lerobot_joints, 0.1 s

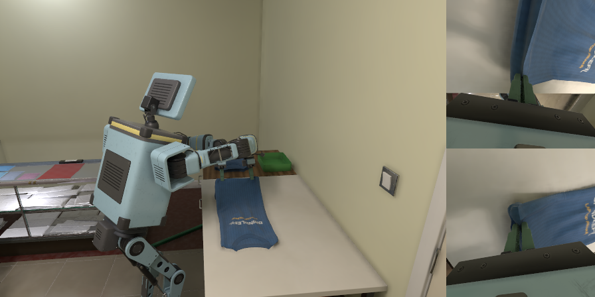R joints 117 20 -112 61 -85 88 79, 607 -234 111, -9 -26 -96, -62 -74 26, 7. L joints 99 -2 -82 71 88 -84 31, 469 -116 113, -16 -22 -96, -62 -74 27, 4. Torso joints 441. Base. Camera -629 -1207 875, 67 66 -34, 70 -72 -1
{"right_j1.pos": 116.9, "right_j2.pos": 20.3, "right_j3.pos": -112.0, "right_j4.pos": 61.4, "right_j5.pos": -84.9, "right_j6.pos": 87.8, "right_j7.pos": 79.1, "right_grip.pos": 6, "left_j1.pos": 99.4, "left_j2.pos": -2.1, "left_j3.pos": -82.3, "left_j4.pos": 70.5, "left_j5.pos": 87.7, "left_j6.pos": -84.3, "left_j7.pos": 31.0, "left_grip.pos": 3, "t1.pos": 441.0, "forward.pos": 0.0, "left.pos": 0.0, "turn_left.pos": 0.0}

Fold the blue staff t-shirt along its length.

{"right_j1.pos": 116.2, "right_j2.pos": 19.3, "right_j3.pos": -111.8, "right_j4.pos": 60.2, "right_j5.pos": -85.2, "right_j6.pos": 86.9, "right_j7.pos": 79.1, "right_grip.pos": 7, "left_j1.pos": 99.4, "left_j2.pos": -1.7, "left_j3.pos": -82.7, "left_j4.pos": 70.5, "left_j5.pos": 87.2, "left_j6.pos": -84.4, "left_j7.pos": 30.3, "left_grip.pos": 1, "t1.pos": 441.0, "forward.pos": 0.0, "left.pos": 0.0, "turn_left.pos": 0.0}
